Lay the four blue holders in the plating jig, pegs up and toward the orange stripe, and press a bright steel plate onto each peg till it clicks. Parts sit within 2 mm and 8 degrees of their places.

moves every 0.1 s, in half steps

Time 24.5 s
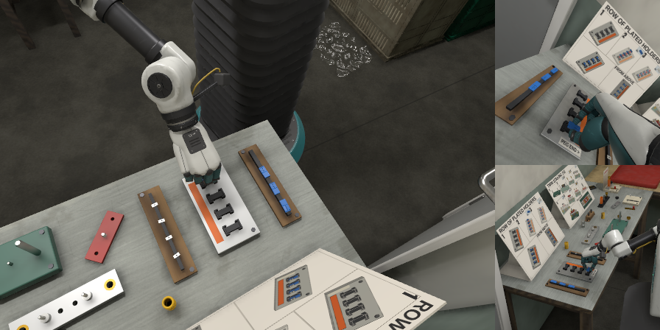C561 R487658330503600495549494413003t515534624i516558625m506545564r490542558l478541552e421581406

hold
hold
hold
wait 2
R502504501500502500500
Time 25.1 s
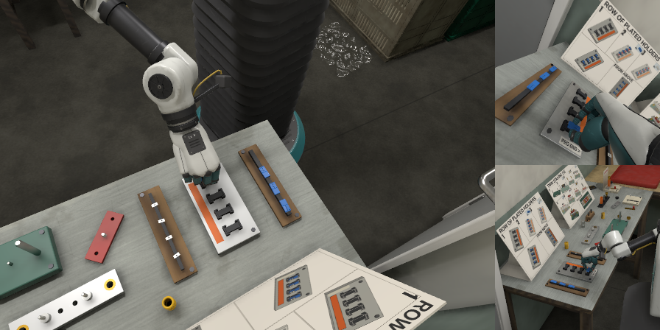C561 R487659330503600495547494412003t515534624i516558625m506545564r490542558l478541552e422584408

R502510501500506500500
R502512501500506500500
R504508499500504500500
R504506501
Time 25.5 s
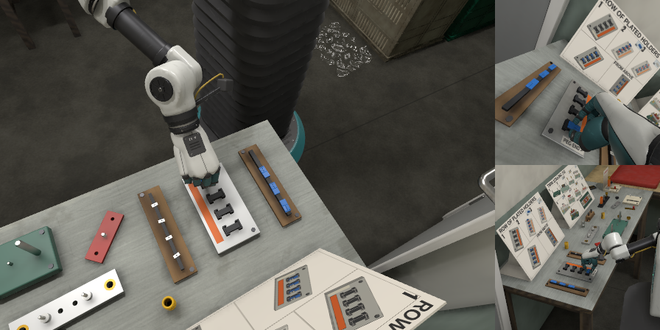C561 R487661330503600495545494411003t515534624i516558625m506545564r490542558l478541552e424589411

R504504501
hold
hold
hold
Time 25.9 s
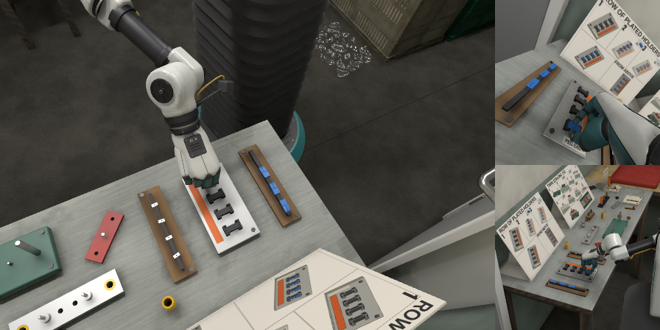C561 R488662330503600495544494411003t515534624i516558626m506545564r490542558l478541552e424591412

Rt501504499i500497499
Rt499500500i500499500
Rt500498500i500502500
Rt500496500i500504500
